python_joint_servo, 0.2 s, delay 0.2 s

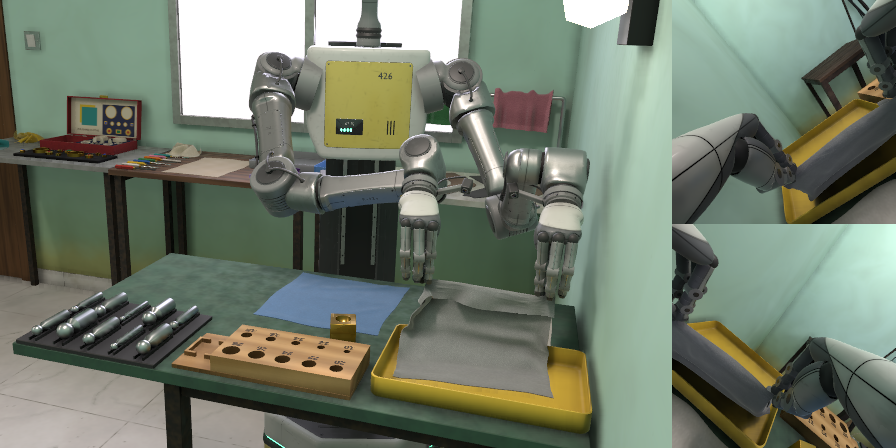R joints 57 7 -55 80 0 -89 75, 746 61 917, 27 -5 -96, 95 -17 27, 0, tips 17 41 135, 26 53 135, 7 50 134, -11 51 132. L joints 39 17 -3 89 25 -71 -2, 800 252 917, 26 -8 -96, -91 30 -28, 0, tips 17 -41 135, 25 -50 134, 7 -54 137, -11 -52 132. Torso joints 698. Base. Camera 1780 -116 1303, -96 3 -28, 2 100 2
right.servo_j([0.996, 0.124, -0.953, 1.396, -0.005, -1.556, 1.308])
right.gripper.move(0.000)
right.move_thumb(0.017, 0.041, 0.135)
right.move_index(0.026, 0.053, 0.135)
right.move_middle(0.007, 0.050, 0.134)
right.move_ring(-0.011, 0.051, 0.132)
left.servo_j([0.676, 0.303, -0.047, 1.551, 0.437, -1.247, -0.039])
left.gripper.move(0.000)
left.move_thumb(0.017, -0.041, 0.135)
left.move_index(0.025, -0.050, 0.134)
left.move_middle(0.007, -0.054, 0.137)
left.move_ring(-0.011, -0.052, 0.132)
torso.move(0.698)
base.move(0.000, 0.000, 0.000)

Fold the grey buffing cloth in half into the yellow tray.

right.servo_j([0.968, 0.128, -0.998, 1.433, -0.045, -1.569, 1.353])
right.move_thumb(0.019, 0.055, 0.130)
right.move_index(0.023, 0.045, 0.132)
right.move_middle(0.007, 0.048, 0.134)
left.servo_j([0.608, 0.300, -0.035, 1.620, 0.438, -1.223, -0.049])
left.move_thumb(0.019, -0.057, 0.131)
left.move_index(0.023, -0.045, 0.132)
left.move_middle(0.006, -0.047, 0.134)
